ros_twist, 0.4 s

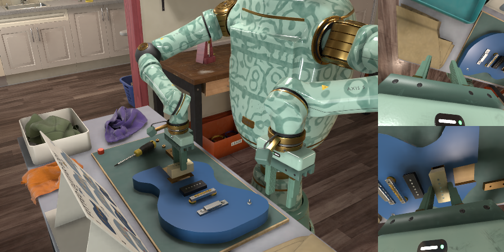R 353 -85 105, 0 0 -100, 0 -100 0, 33. L 354 361 264, 0 0 -100, 9 -100 0, 46. Base. Camera 818 800 733, -44 -78 -44, -86 51 -3

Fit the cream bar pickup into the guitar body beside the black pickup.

right_twist: {linear: {x: 0.002, y: 0.000, z: -0.025}, angular: {x: 0.00, y: 0.00, z: 0.00}}
right_gripper: {position: 0.023}
left_twist: {linear: {x: 0.000, y: 0.000, z: 0.000}, angular: {x: 0.00, y: 0.00, z: 0.00}}
left_gripper: {position: 0.046}
cmd_vel: {linear: {x: 0.000, y: 0.000}, angular: {z: 0.000}}
